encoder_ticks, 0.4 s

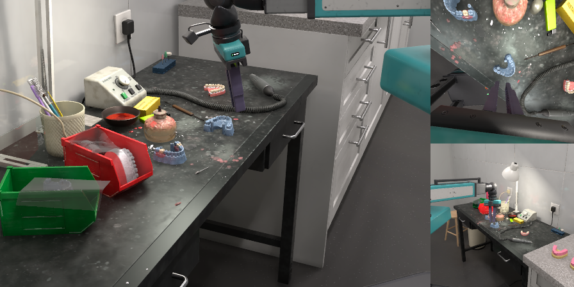R joints -57 85 69 -8 -95 -23, 380 434 68, 2 -21 -98, 98 -17 6, 18. Torso joints 617. Camera -851 1007 587, 84 -35 -42, -38 -93 2
1404,3021,69,1958,967,1782,18,617

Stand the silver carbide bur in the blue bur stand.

1236,3003,134,1876,874,1689,18,617
